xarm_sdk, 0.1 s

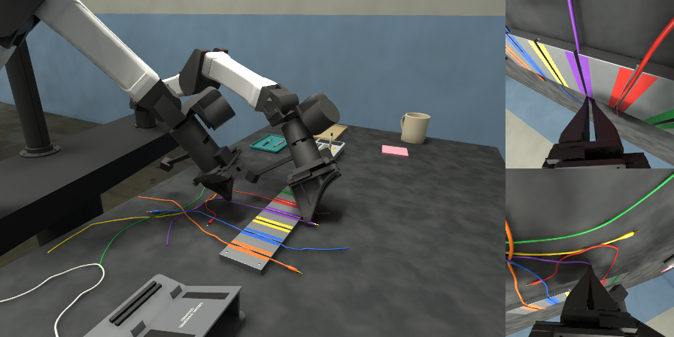R 460 13 16, 54 23 -81, 17 91 37, 0. L 641 -8 16, 50 -51 -70, 16 85 -51, 5. Camera 699 -570 361, -27 88 -40, 95 31 2
right.set_servo_cartesian([459.7, 13.1, 16.3, 155.3, 26.8, 157.9])
right.set_gripper_position(0)
left.set_servo_cartesian([640.8, -8.4, 16.3, -144.0, 30.1, -170.6])
left.set_gripper_position(56)

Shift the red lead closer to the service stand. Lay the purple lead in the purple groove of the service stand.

right.set_servo_cartesian([463.6, 13.3, 15.6, 155.1, 26.9, 157.8])
left.set_servo_cartesian([643.7, -9.5, 15.2, -143.7, 30.6, -170.4])
left.set_gripper_position(36)
